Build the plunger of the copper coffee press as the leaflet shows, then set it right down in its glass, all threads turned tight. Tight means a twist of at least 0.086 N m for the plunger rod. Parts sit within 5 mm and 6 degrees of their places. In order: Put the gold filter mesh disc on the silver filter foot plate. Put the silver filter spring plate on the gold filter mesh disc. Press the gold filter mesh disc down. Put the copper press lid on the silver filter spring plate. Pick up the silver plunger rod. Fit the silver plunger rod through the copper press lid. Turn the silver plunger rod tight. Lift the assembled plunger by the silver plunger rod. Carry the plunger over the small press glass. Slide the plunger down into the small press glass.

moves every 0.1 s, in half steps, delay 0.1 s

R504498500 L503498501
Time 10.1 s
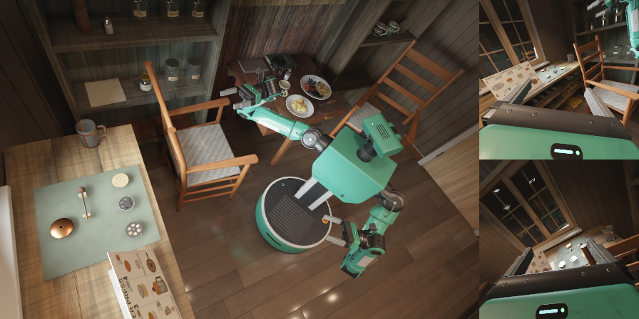C556 R534703444411508454460536584110e578780512 L649747336404507529529541587110e731831314

R504494500 L503496501
R503488501e500492500 L504490500e500492500
R503480501e499484498 L504482499e501484502
R504472500e499476498 L504474499e501476502
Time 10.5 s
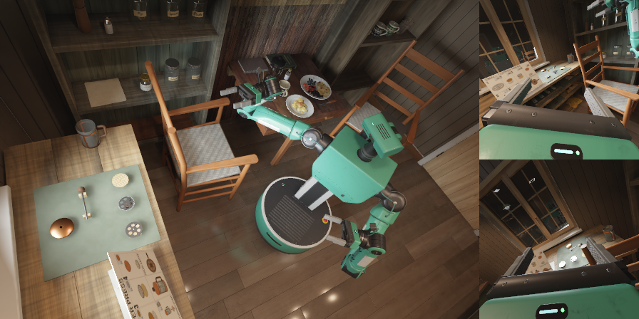C556 R534700444411508454460536584110e578778512 L649745336405507529529541587110e731829314

R504464500e500468500 L503466501e501468502
R504458500e500460500 L503458501e500460500
R504452500e501454504 L504452500e497454497
R504446500e503446508 L504448500e495452493
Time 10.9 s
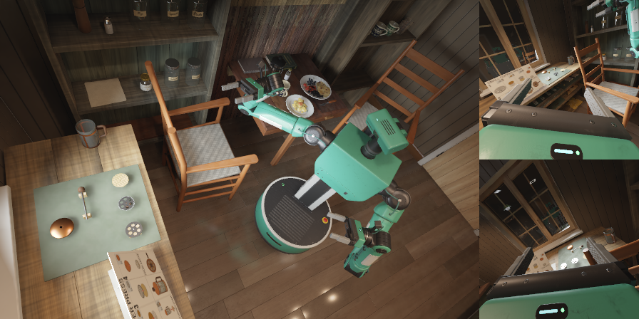C556 R534692444411508454460536584110e578769513 L649736336405507529529541587110e731820313

R503448501e502450506 L503450501e496454495
R502458499e500460500 L503458501e498460501
R504460499e499464498 L502460499e501462502
R504458500e499462498 L504460499e501462502
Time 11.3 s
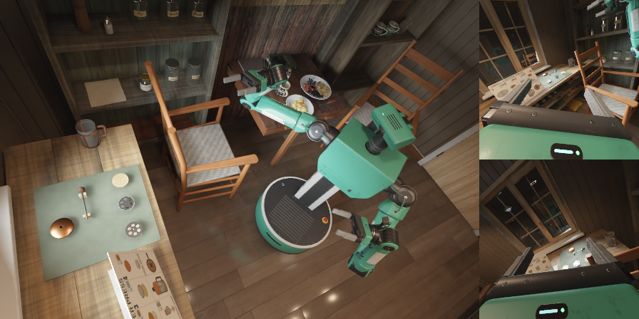C556 R534682444411508454460536584110e578758513 L649726336405507529529541587110e730810313

R504460500e499464498 L504462500e501464504
R504458500e500462500 L504460500e501462502
R504454500e501456502 L503456501e499458498
R504456500e501460502 L503456501e500460500
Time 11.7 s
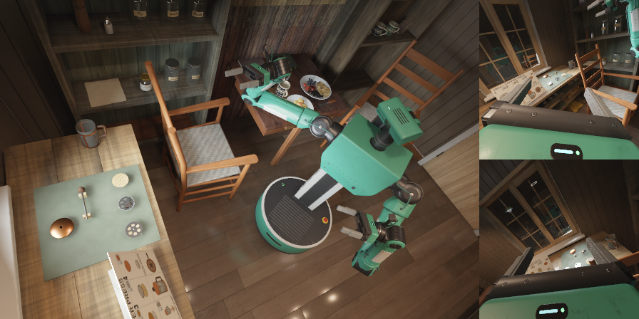C556 R534674444411508454460536584110e578752513 L649718336405507529529541587110e730804313

R504456500e500460500 L504456500e499460503
R504458500e499462498 L504458500e501460502
R504456500e500460500 L502458499e500460500
R504458499e500460500 L502458499e500460500
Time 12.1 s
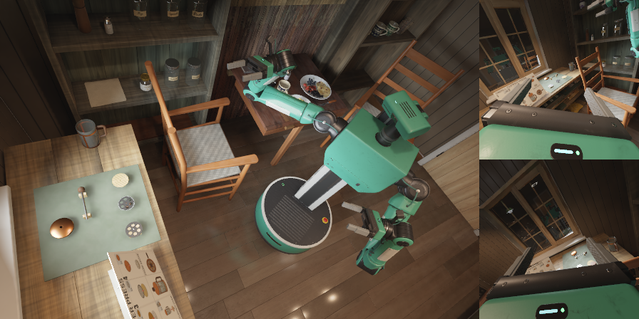C556 R534664444411508454460536584110e578740513 L649708336405507529529541587110e730792313

R503456501e500458500 L504456500e500460500
R503458501e500462500 L504460500e501462502
R504456500e500460500 L504458500e501462502
R504456500e500460500 L504458500e501460502
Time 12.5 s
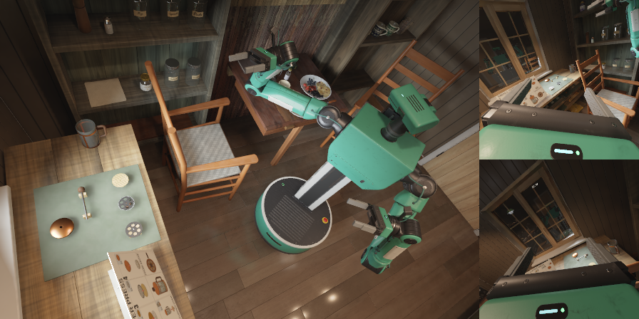C556 R534656444411508454460536584110e578733513 L649700336405507529529541587110e730785313

R504456500e500460500 L504458500e501460502
R504458500e499462498 L503458501e501460502
R504454500e500458500 L503454501e497456499
R504456500e500460500 L504456500e500460500
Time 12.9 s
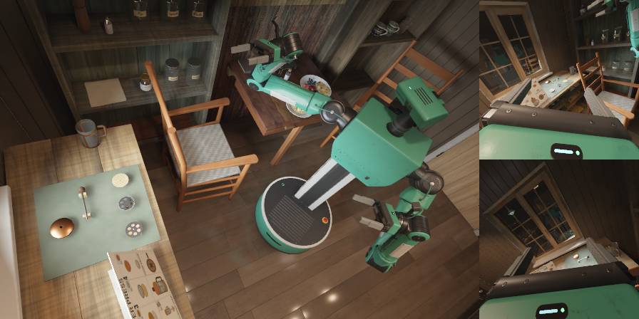C556 R534645444411508454460536584110e578722513 L649690336405507529529541587110e730773313

R504456500e500460500 L504458500e501460502
R504456500e500458500 L504456499e500460500
R504456500e500458500 L504456499e498460501
R504460500e499464498 L504462500e501464502
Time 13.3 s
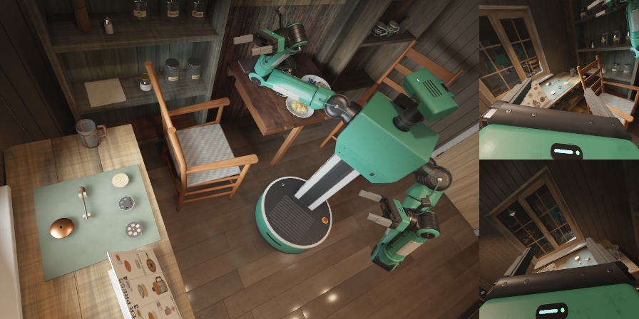C556 R534636444411508454460536584110e578713513 L649680336405507529529541587110e730764313

R504464500e499470496 L503466501e504468505
R504472500e499480492 L503474501e507474508
R504480500e500488494 L504482500e505484507
L504490500
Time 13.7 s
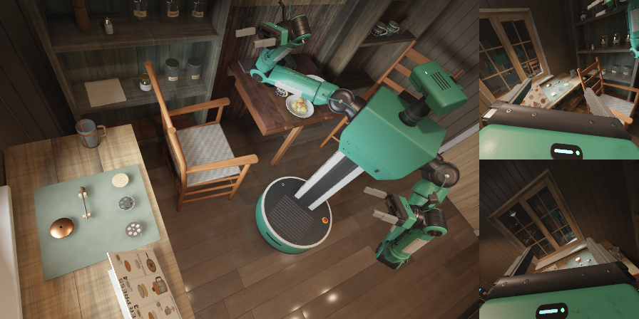C556 R534630444411508454460536584110e578708512 L649675336404507529529541587110e732758314

hold
hold
hold
hold
hold
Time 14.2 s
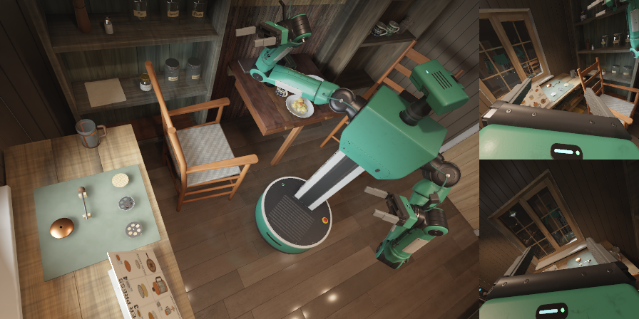C556 R534630444411508454460536584110e578707512 L649675336405507529529541587110e731758314

B504498500
B510496499
B516494499
B522492499
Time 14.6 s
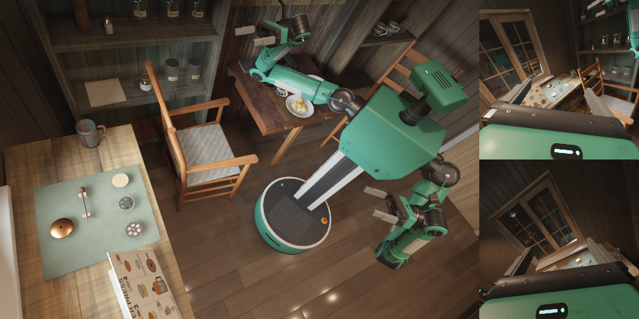C556 R531630443411508455460536584110e574707510 L646674334405507529529541587110e727758312

B528489498
B533487498
B538486498
B542484497
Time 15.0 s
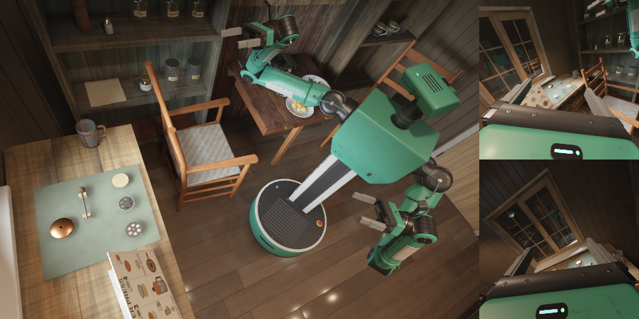C556 R517630436411508455460536585110e561707504 L631674327405507529530541586110e713758305

B546482497
B551480497
B555479497
B557478496
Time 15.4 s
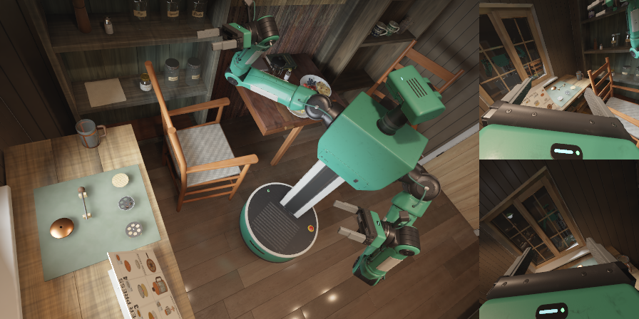C556 R496630427411508456461536585110e541707494 L609674317405507530531541586110e691758293

B560477496
B562476496
B563476496
B563476496
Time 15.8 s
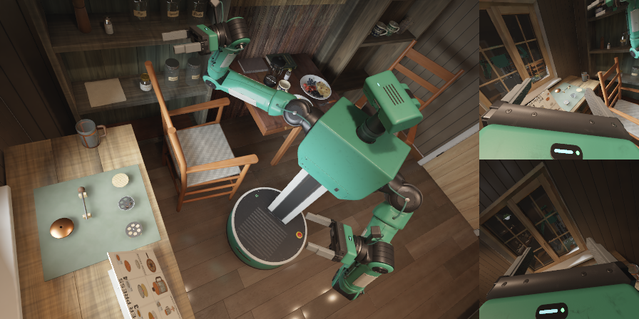C556 R470630415410508457462536585110e517707482 L582675304405507532532541586110e664758280

B564475496
B563475496
B562476497
B560477497
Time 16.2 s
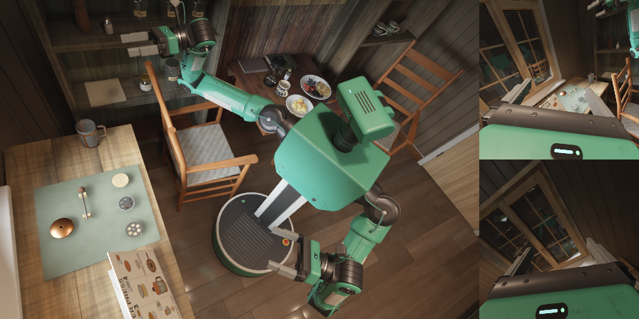C556 R443630404410508458463536586110e491707470 L554675291406507533533541585110e636758266

B558478496
B555479496
B552480497
B548481497
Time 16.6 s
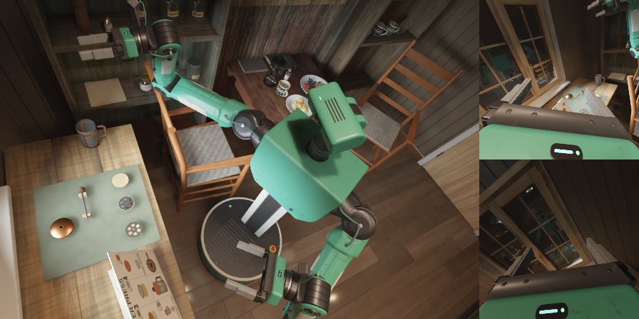C556 R420630394409508459464536586110e468707460 L530675280406507534534541585110e611758254

B544483497
B539485498
B535487498
B529488498
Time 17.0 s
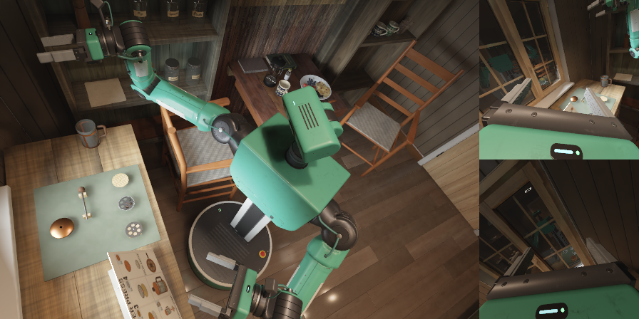C556 R403630387409508460465536587110e451707453 L512675273406507534534541585110e593758246

B524491498
B518493499
B512495499
B506498500
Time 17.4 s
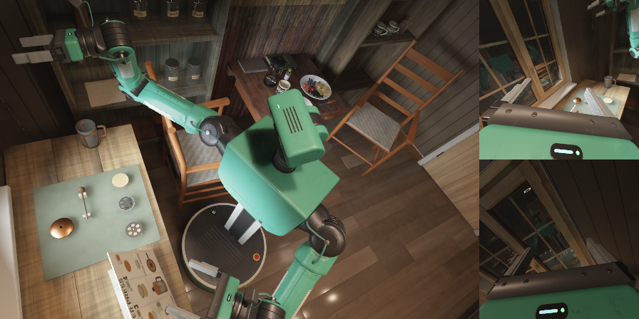C556 R395630384409508460465536587110e443707450 L503675269407507535535541585110e584758242

hold
hold
hold
hold
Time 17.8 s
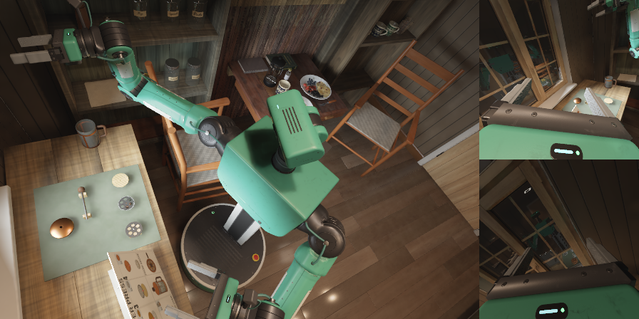C556 R395630384409507460465536587110e443707449 L504674269407507535535541585110e584758242

R500500500
R503500497
R503504486504498500500
R501514468512494498500e509480518
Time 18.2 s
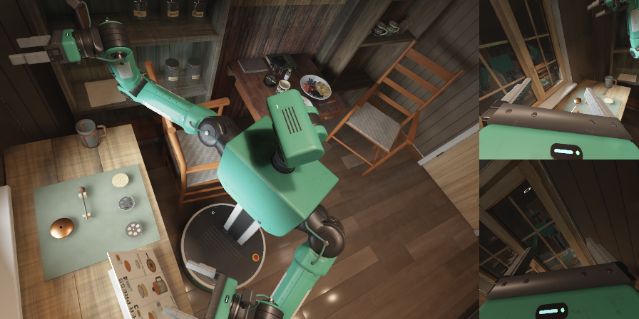C556 R394631383409508460465535587110e443707449 L503674269407507535535541585110e583758242

R496532448519488493500e512472526
R491552431524484491500e516464531
R491574418529482487500e519450535
R493598411534480481500e519438535
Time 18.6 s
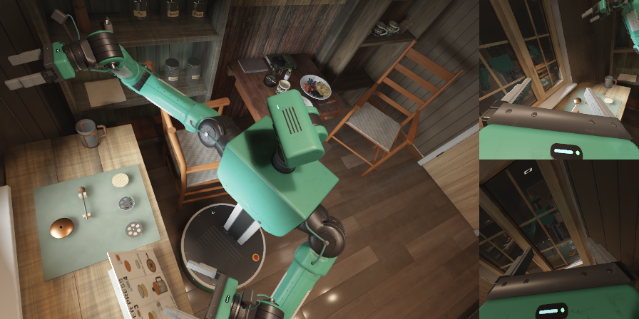C556 R392642368415523453457522588110e447698456 L503674269407507535535541585110e584758242

R495624410536478476500e522424530
R496648419536478470500e523412528
R501668434536480463500
R509682454534484460500e516398503
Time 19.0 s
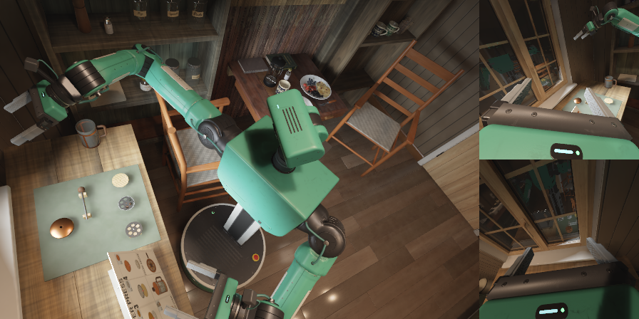C556 R390675351431553451447509584110e451679461 L503674269407507535535541585110e584758242

R515686477532488459500e512396487
R520684501529494457500e507398474
R524672523527500458500e503402461
R527654539524506461500e500404449
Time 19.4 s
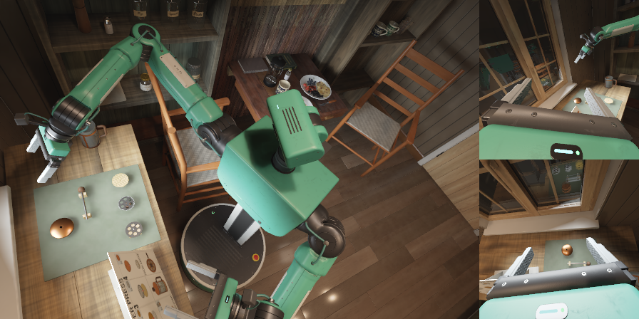C556 R394715350455581464446508584110e453658457 L503674269407507535535541585110e584758242

R525632550521510469500e498414441
R522610554518512474500e493432441
R520588554518512479500e491446441
R514568550513512484500e491458446
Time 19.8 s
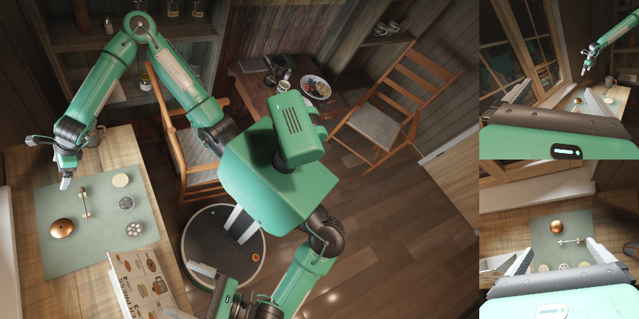C556 R398741362471593480455506589110e452642444 L503674269407507535535541585110e583758242

R510546539510510488500e492470456
R509528529508508493500e493482469
R506512515e496492482
Re497498492
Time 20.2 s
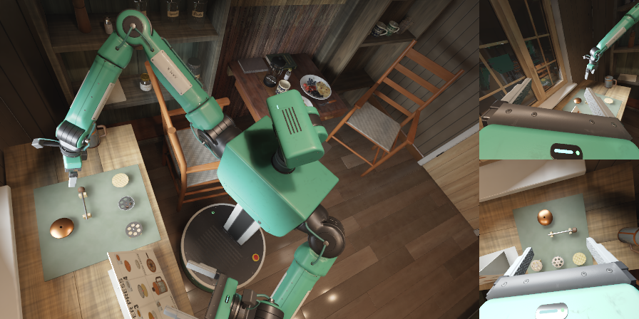C556 R399749368475596486461503592110e452637438 L503674269407507535535541585110e583758242

R505498502
R504496500500500500500
hold
hold
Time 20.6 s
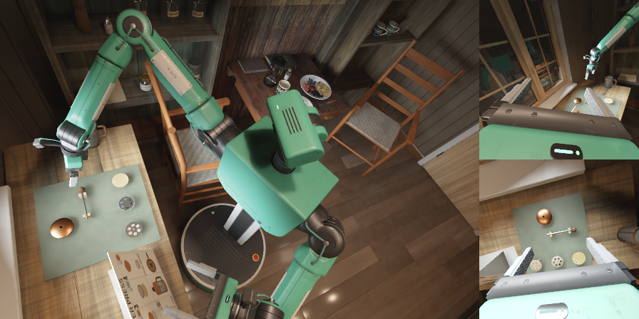C556 R399749368476596486461503592110e452637438 L503674269407507535535541585110e583758242

R504500500497500499500
R508502499492500496500e498508507
R513506500485502495500e501510515
R516510496476504494500e503516525
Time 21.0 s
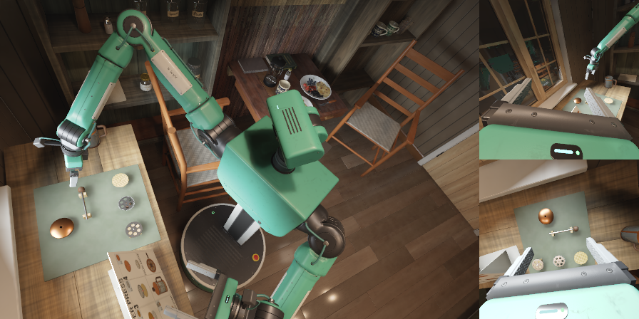C556 R400750368478596481462509592110e452638440 L503674269407507535535541585110e583758242

R517514494469506492500e506524534
R516514492464508494500e507532542
R513512489458510496500e509540548
R508510486452514498500e508548550
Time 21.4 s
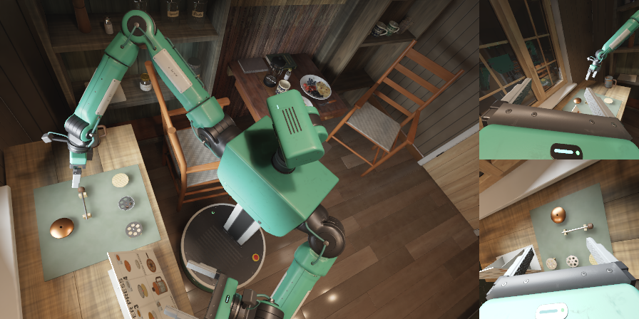C556 R403753366480588457469536588110e454644449 L503674269407507535535541585110e583758242

R500512487449520502500e508556550
R491512493452526507500
R485518499457534510500
R481526507461540510500e500574534
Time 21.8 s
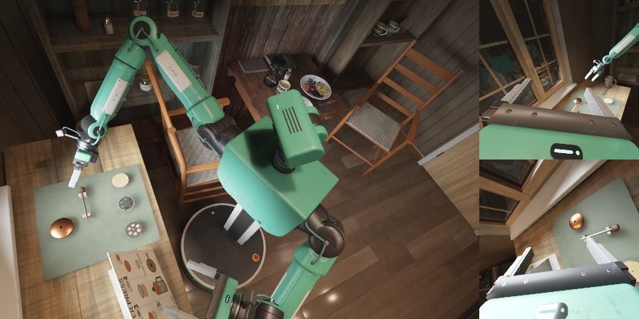C556 R400757365465567434483565574110e456657460 L503674269407507535535541585110e583758242

R479538518470546511500e500582534
R481552530483550511500e492582520
R492570541494550507500e489580510
R508584546505550502500e485582501
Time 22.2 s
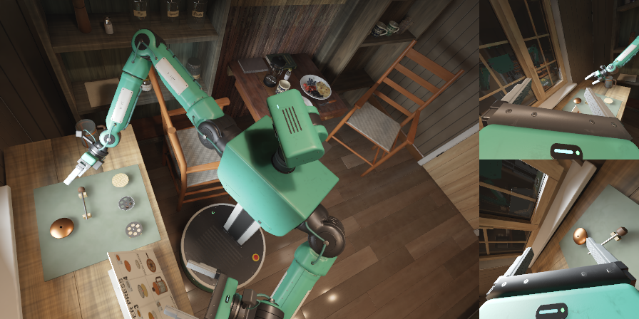C556 R396769371438554443504575567110e456675465 L503674269407507535535541585110e584758242

R524592547518546498500e483582495
R540598549530540493500e477576485
R553594546536534489500
R566586546543528484500
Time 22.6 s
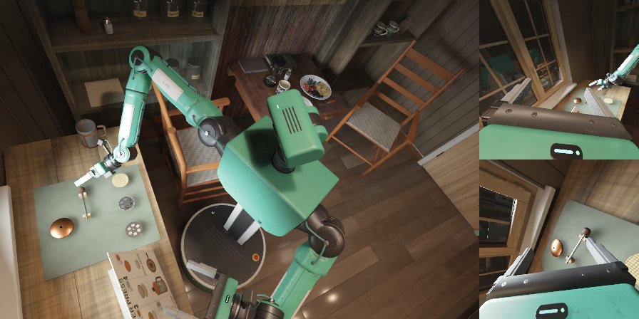C556 R404790382428565477529559575110e451691462 L503674269407507535535541585110e584758242

R572574544547520483500e476552469 Le500500500
R571558542544512482500e475538467
R573548541546508481500
R565534538542506482500
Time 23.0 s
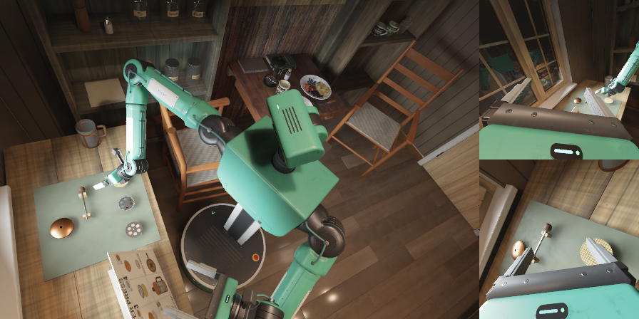C556 R419804391437577508543526586110e447700456 L503674269407507535535541585110e584758242

R555522533537502484500
R541512525529500487500e484514474
R530506517521500492500
R516500509511500496500
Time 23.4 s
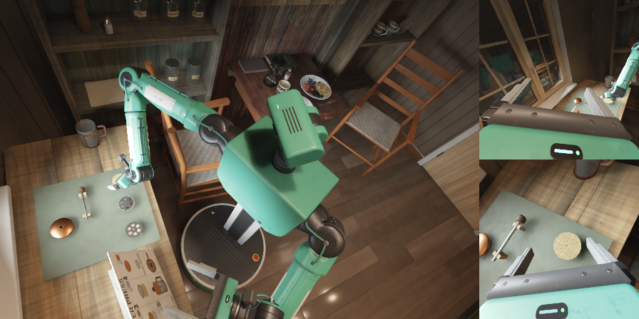C556 R428807397444579526545502589110e444703451 L503674269407507535535541585110e584758242

R510500505
hold
hold
hold
hold
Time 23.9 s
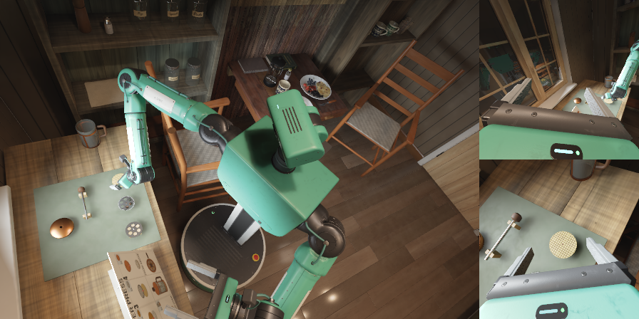C556 R429807397445579528545500589110e443704451 L503674269407507535535541585110e584758242

hold
R504496499
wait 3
R500508504500500500486
R495518508
R488530515
